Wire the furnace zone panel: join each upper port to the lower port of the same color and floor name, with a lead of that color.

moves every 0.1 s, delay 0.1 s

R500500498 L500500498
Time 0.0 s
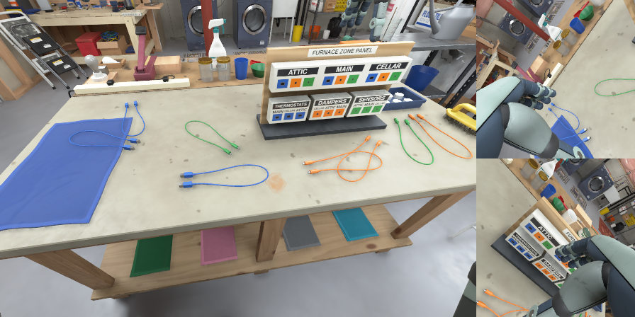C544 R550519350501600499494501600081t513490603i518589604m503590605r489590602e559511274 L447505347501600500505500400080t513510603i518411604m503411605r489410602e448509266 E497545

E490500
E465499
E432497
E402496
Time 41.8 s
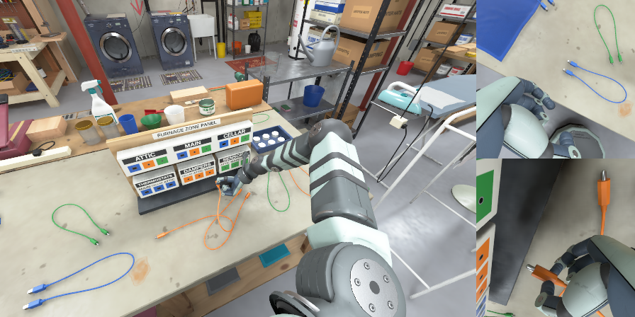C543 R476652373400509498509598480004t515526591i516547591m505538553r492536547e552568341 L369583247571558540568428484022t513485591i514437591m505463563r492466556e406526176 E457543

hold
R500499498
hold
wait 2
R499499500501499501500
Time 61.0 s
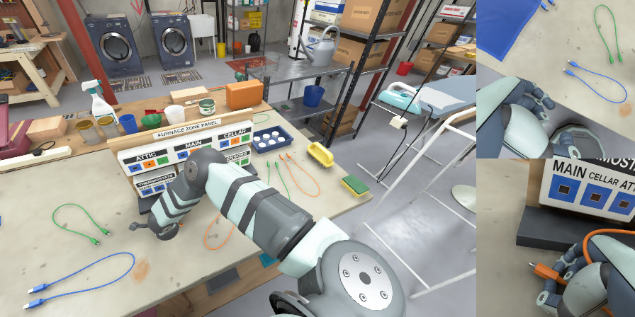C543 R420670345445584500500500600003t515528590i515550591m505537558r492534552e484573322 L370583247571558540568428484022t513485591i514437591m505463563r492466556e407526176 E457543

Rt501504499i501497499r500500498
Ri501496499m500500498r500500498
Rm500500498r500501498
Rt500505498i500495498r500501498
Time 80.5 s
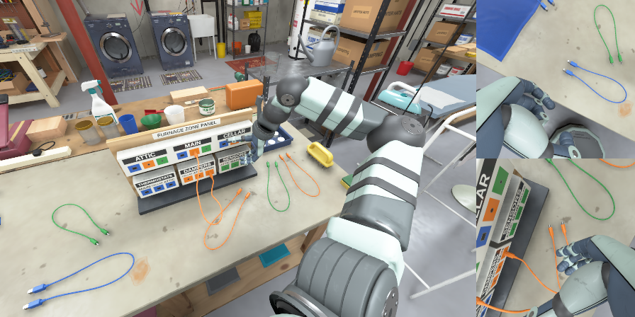C543 R497603372415550513551585507073t512490603i515589604m504561599r489565601e576558329 L369583247571558540568428484022t513485591i514437591m505463563r492466556e406526177 E457543

Rm501485474r502481464
Rm501496488r501497482
Rm500498494r500499494
Rt500503501m500500496r500500495
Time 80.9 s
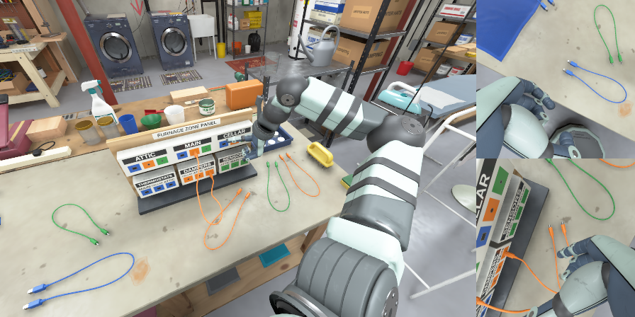C543 R497603372415550513551585507061t512490603i513589604m505537566r492533559e576558329 L369583247571558540568428484022t513485591i514437591m505463563r492466556e406526177 E457543

R499499499500499500500t500508501i500497501
R497498501501497500500t500510497i500494501r500501498
R494496503502493500500t500512492i500491498
R491494505502490500500t500511488i500490493
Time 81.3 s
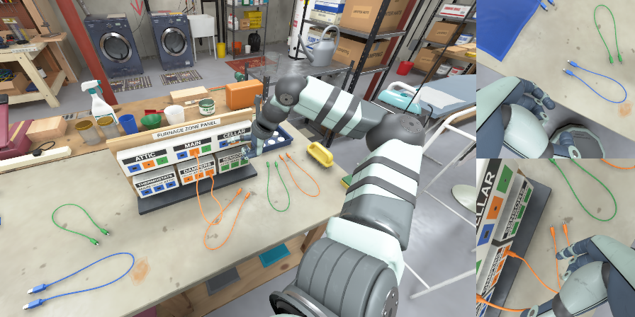C543 R496603373414550510551585509048t512499603i513584605m505537563r492534555e575558329 L369583247571558540568428484022t513485591i514437591m505463563r492466556e406526177 E457543

R488492507503487500500t501510489i500490489
R486491509504484501500t501510493i500491489
R486490508505483501500t500509497i500491493
R487490506505483501500t500502499i501491497
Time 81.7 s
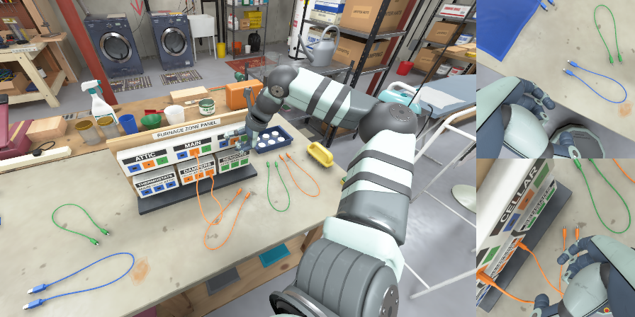C543 R490600376413550494547585524028t514513591i513569593m505537563r492534555e570553331 L369583247571558540568428484022t513485591i514437591m505463563r492466556e406526176 E457543

R489490504504483501500t500503499i500497499
R492490502504483501500t500502500i500497500
R494489499505483501500i500497499m500500499
R495490496505483501500t500507498i501491497m500500497r500500498
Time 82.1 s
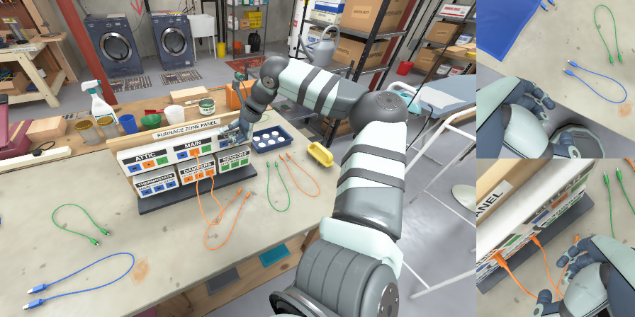C543 R486596377417550474537583541021t513516590i513563591m505537563r492534555e564548332 L369583247571558540568428484022t513485591i514437591m505463563r492466556e406526176 E457543

R496490495504483501500t500499500i500499500m501500500r500500501
R496490495504483501500t500502499i500497500m501500500r501500500
R497489495504483501500t500497501i499504502m500500501r500500501
R498489493504483500500
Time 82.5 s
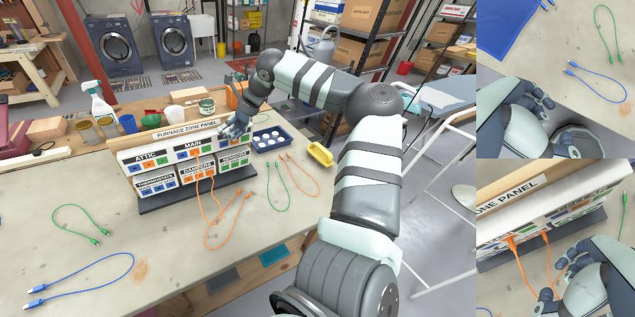C543 R484591375426551457523580555017t513519590i514559591m506537562r492534555e560544332 L369583247571558540568428484022t513485591i514437591m505463563r492466556e406526176 E457543

R501490490505482500500
R504490487505482501500i500501500
R506489484504483501500
R508490482504483501500
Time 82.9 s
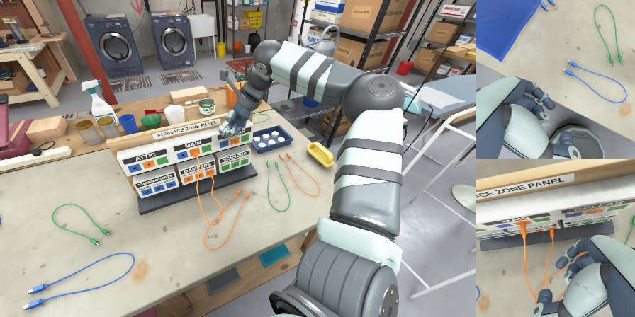C543 R485587370439554442507576564020t513517591i514562592m505537562r492534555e558540331 L369583247571558540568428484022t513485591i514437591m505463563r492466556e407526176 E457543

R508491482504484501500
R507492484503486500500
R505494488502489500500
R503496491502493500500
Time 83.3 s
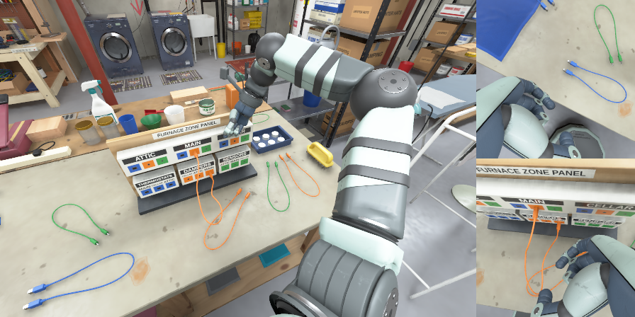C543 R488584363453557433491573568020t513517591i514562592m505537562r492534555e559537328 L369583247571558540568428484022t513485591i514437591m505463563r492466556e406526176 E457543

R502497495501496500500
hold
hold
hold
B499497498
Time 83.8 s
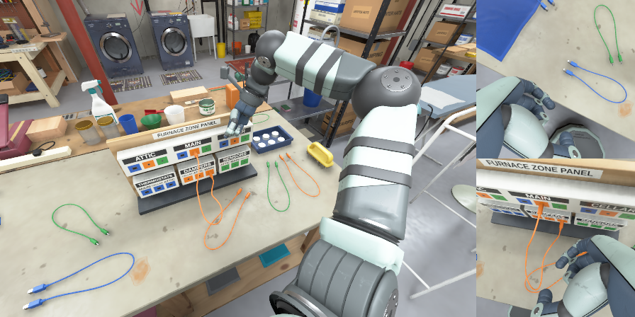C543 R489583361457558431487572568020t513517591i514562592m505537562r492534555e559536328 L369583247571558540568428484022t513485591i514437591m505463563r492466556e406526176 E457543

B497488494
B494476488
B490464482
B487456476
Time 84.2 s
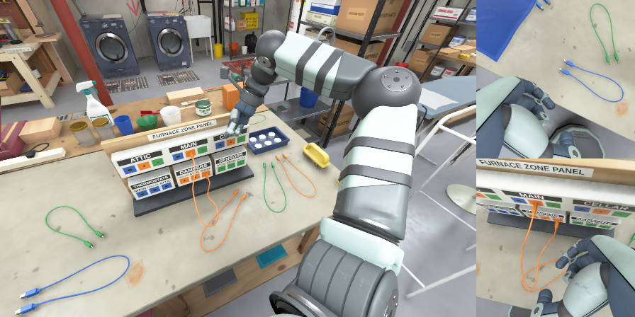C542 R490582362457559431488572569020t513517591i514562592m505537562r492534555e562536329 L370584248572557540567428483022t513485591i514437591m505463563r492466556e409526178 E457543

B485449473
B484445471
B483443470
B484445471
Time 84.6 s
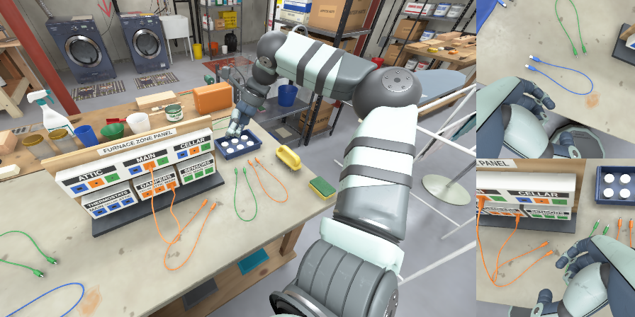C543 R490583361456558431487572568020t513517591i514562592m505537562r492534555e559536327 L370582247571558540568428484022t513485591i514437591m505463563r492466556e406526176 E457543

R499499497 B485449473
B487455476
B490463480
B493473485
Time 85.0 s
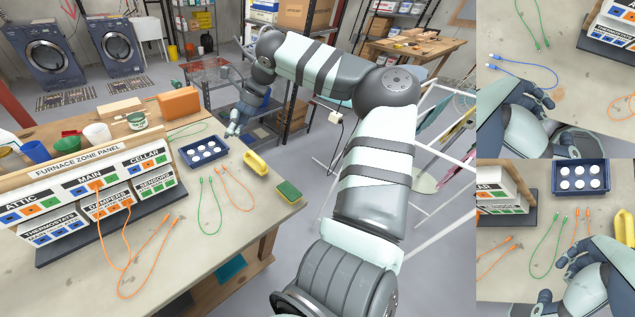C543 R489583361457558431487572568020t513517591i514562592m505537562r492534555e558536327 L369582247571558540568428484022t513485591i514437591m505463563r492466556e405526176 E457543

B496485492
hold
hold
hold
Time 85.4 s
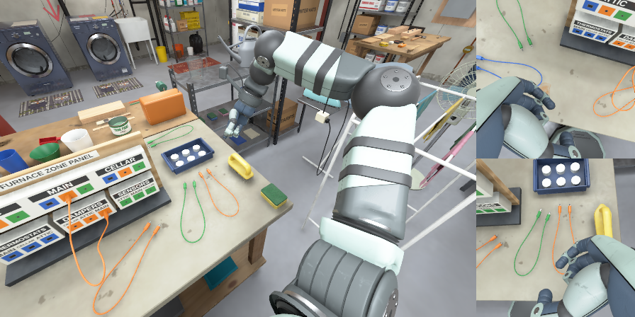C543 R488583361457558431487572568020t513517591i514562592m505537562r492534555e557535326 L368582246571558540568428484022t513485591i514437591m505463563r492466556e404526175 E457543

hold
hold
hold
hold
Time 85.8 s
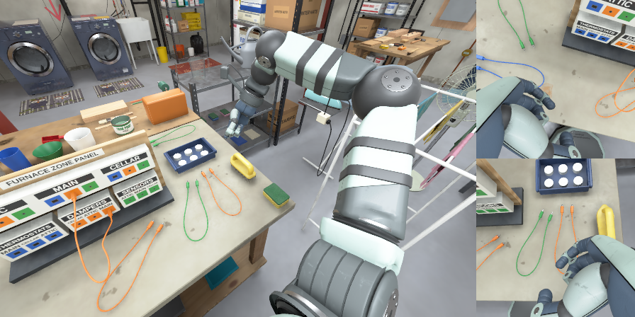C543 R489583361457558431487572568020t513517591i514562592m505537562r492534555e560536328 L370583247571558540567428483022t513485591i514437591m505463563r492466556e407526177 E457543

hold
hold
hold
L504503501502500501500
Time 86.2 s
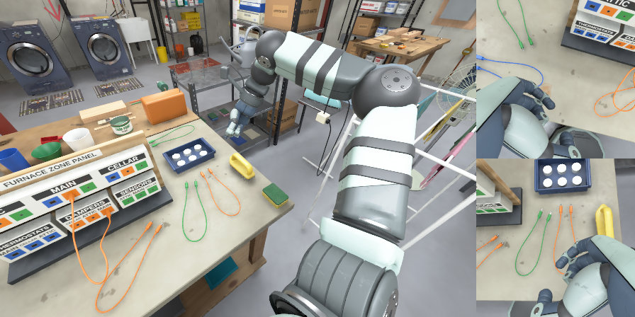C543 R489583361457558431487572568020t513517591i514562592m505537562r492534555e559536328 L369583247571558540568428484022t513485591i514437591m505463563r492466556e406526176 E457543

L509506505504500503500
L514511510506499506500
L518516514508498509500
L522521518511498510500
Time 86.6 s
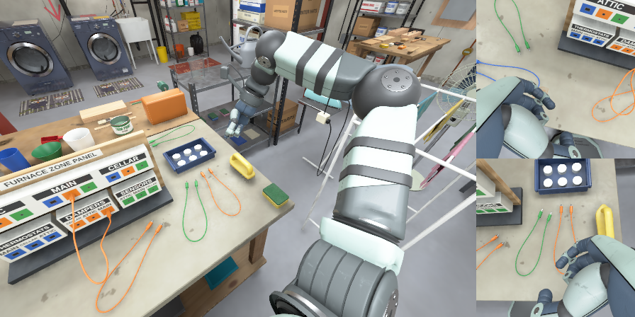C543 R489583361457558431487572568020t513517591i514562592m505537562r492534555e559536327 L372586250568559543571432480022t513485591i514437591m505463563r492466556e406529171 E457543

L526524520513498511500e489533477
L527525522514498512500e484542480
L527526523514498513500e483544488
L526525523513498512500e485537497
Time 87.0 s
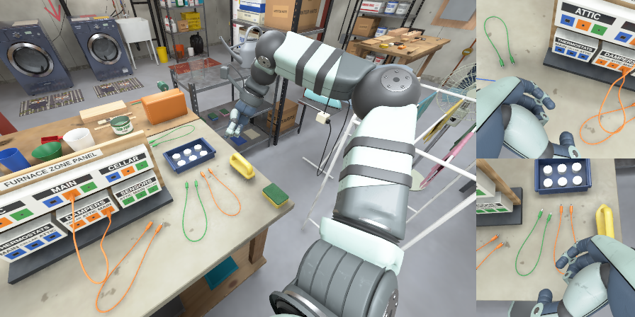C543 R489583361457558431487572568020t513517591i514562592m505537562r492534555e559536328 L382596260557561556582450472022t513485591i514437591m505463563r492466556e401543161 E457543

L526525523512498512500e487525506
L526526525510498511500e487506519
L526526527508498510500
L526527530506497510500
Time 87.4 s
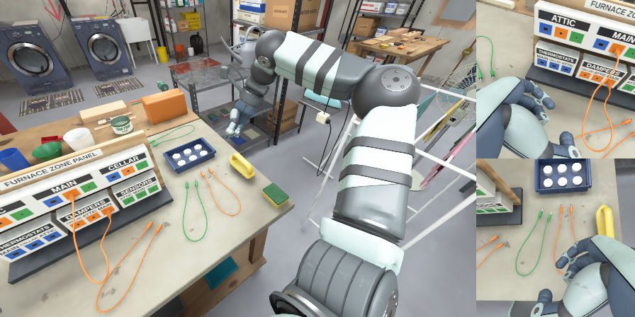C543 R489583361457558431487572568020t513517591i514562592m505537562r492534555e559536328 L393608271544559568590470468022t513485591i514437591m505463563r492466556e395554164 E457543

L526529532504497510500
L525529533503497509500
L525529533503497509500
L525529533503498509500
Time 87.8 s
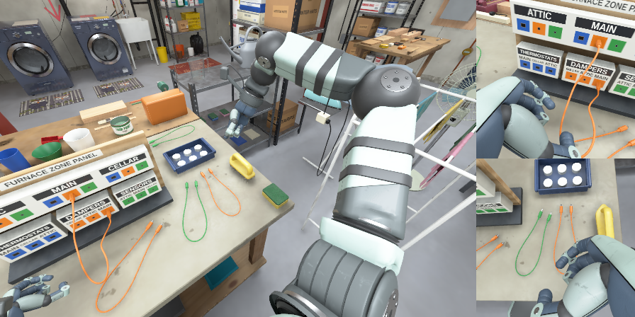C543 R489583361457558431487572568020t513517591i514562592m505537562r492534555e559536328 L404621286532560573594486470022t513485591i514437591m505463563r492466556e389549190 E457543

L525528532502498509500
L524528533500498508500e514525569
L523527536498499507500e517533560
L521526537495500506500e519536550
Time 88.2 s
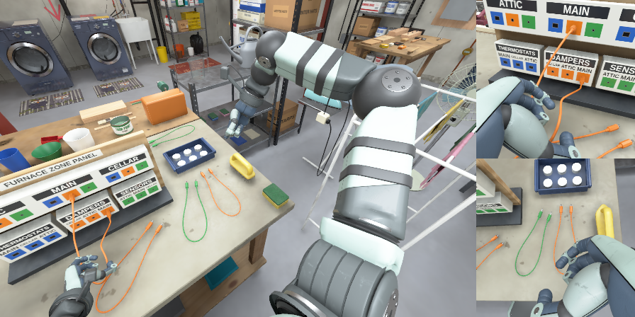C543 R489583361457558431487572568020t513517591i514562592m505537562r492534555e559536327 L414634301522563575596499473022t513485591i514437591m505463563r492466556e392557223 E457543

L519525538491500505500e524533544
L517526539488500504500e529526543
L516526538487500503500
L514526534488501503500
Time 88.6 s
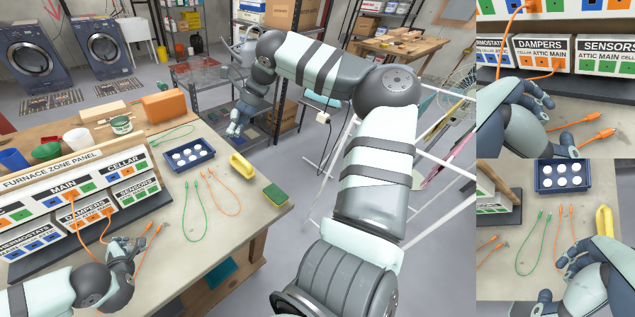C543 R489583361457558431487572568020t513517591i514562592m505537562r492534555e559536327 L422646319517573566596502473022t513485591i514437591m505463563r492466556e402571244 E457543

L512525529490501502500
L508523520493500502500
L504521511496500501500
L501515504
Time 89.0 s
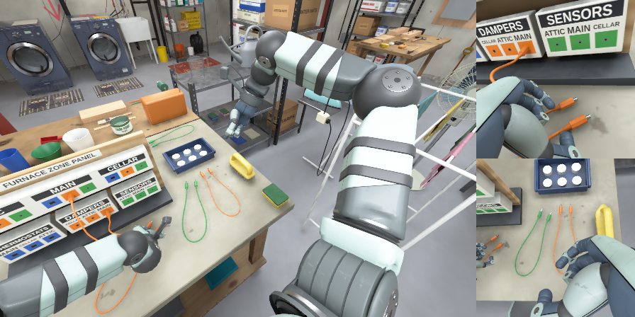C543 R489583361457558431487572568020t513517591i514562592m505537562r492534555e559536327 L427658331515583554596500472022t513485591i514437591m505463563r492466556e414579255 E457543

L500509500
L500504498500500500500
hold
hold
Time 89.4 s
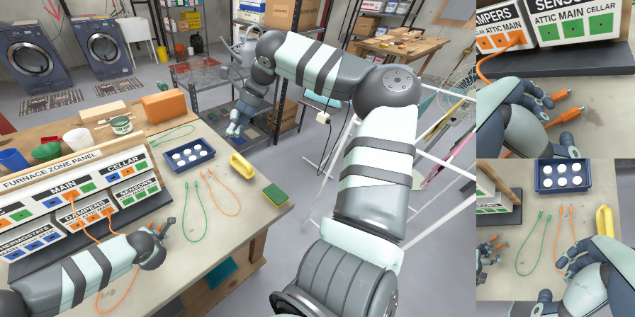C543 R489583361457558431487572568020t513517591i514562592m505537562r492534555e559536327 L428664333516584552596500472022t513485591i514437591m505463563r492466556e417582257 E457543

hold
hold
L499499498
L498499497
hold
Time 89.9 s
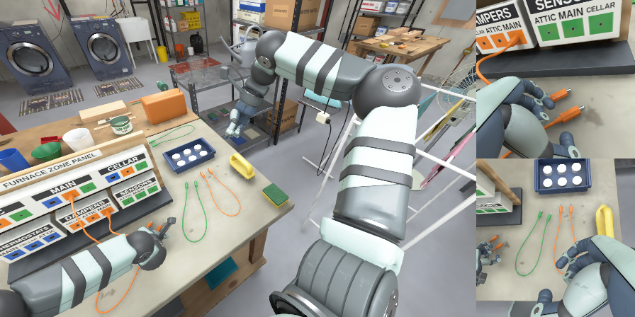C543 R489583361457558431487572568020t513517591i514562592m505537562r492534555e559536327 L428664333516584552596500472022t513485591i514437591m505463563r492466556e416582257 E457543

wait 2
Lt500498500i500501500
L499500500t500497499i500503499m500500499r500500499
L499501501t500499500i500501500
L499502501t500499500i500501500
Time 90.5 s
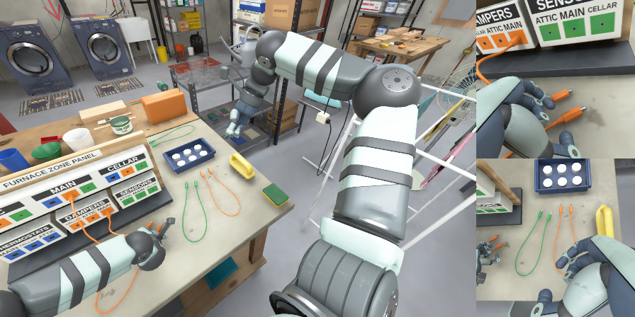C543 R489583361457558431487572568020t513517591i514562592m505537562r492534555e559536327 L427664333515584552596500472020t513483590i514438591m505463563r492466556e416582257 E457543

L499503502t501495499i501505499m500500498r500500499
L499503502t501500500i500501500m500500501r500500501
L499503502t501497499i501504499m500500499r500500499
L499502502500501500500t500502501i500498501m500500501r500500501
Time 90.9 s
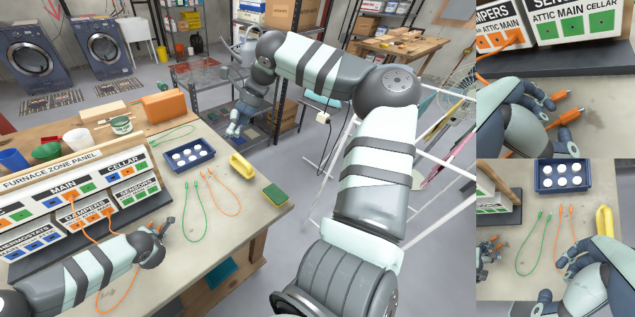C543 R489583361457558431487572568020t513517591i514562592m505537562r492534555e559536327 L427665334515584552596500472015t514480590i514442591m505463561r492466555e417583257 E457543

L499502502
L498503502
L499503501
L499503500
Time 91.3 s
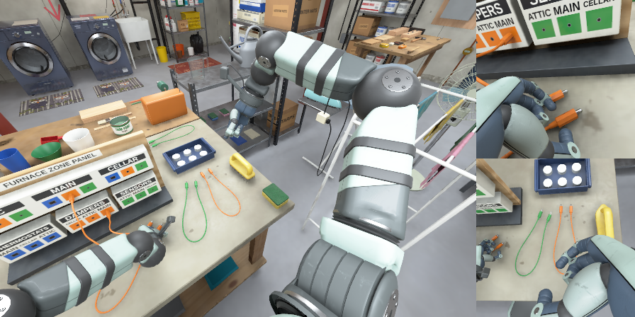C543 R489583361457558431487572568020t513517591i514562592m505537562r492534555e559536327 L426667336516584552596500471017t514482591i514440591m505463562r492466556e418584258 E457543

L500504499
L500504499
L500504499
L500504498
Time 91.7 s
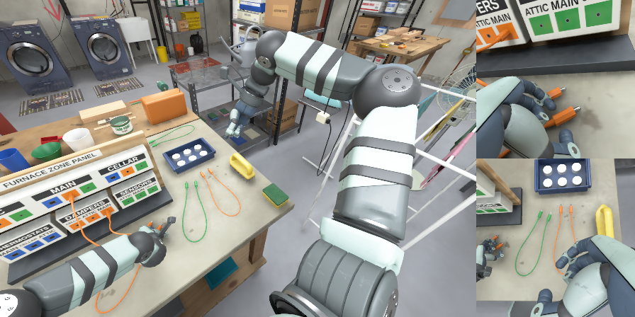C543 R489583361457558431487572568020t513517591i514562592m505537562r492534555e559536327 L426669336516584552596500471018t514482591i514440591m505463562r492466556e419585258 E457543

L500504498
L500505498
L500499498
Lt499500500i499500500
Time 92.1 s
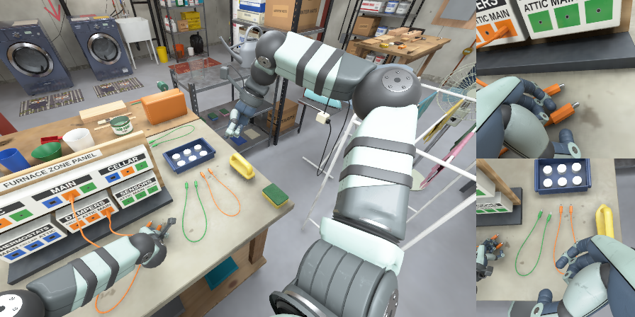C543 R489583361457558431487572568020t513517591i514562592m505537562r492534555e559536327 L426670337516584553596500471018t514482590i514440591m505463562r492466556e419586258 E457543

hold
hold
hold
hold
